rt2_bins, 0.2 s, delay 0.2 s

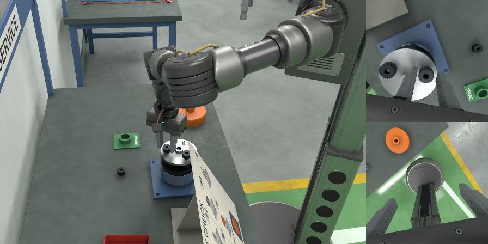R 300 -101 410, 0 0 -100, 0 -100 0, 110. L 427 366 142, 0 0 -100, 98 -19 0, 33. Base. Camera 130 1256 957, 21 -76 -61, -96 -29 3

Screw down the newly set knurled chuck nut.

0 128 128 128 128 128 128 0 128 128 129 128 128 218 177 128 128 128
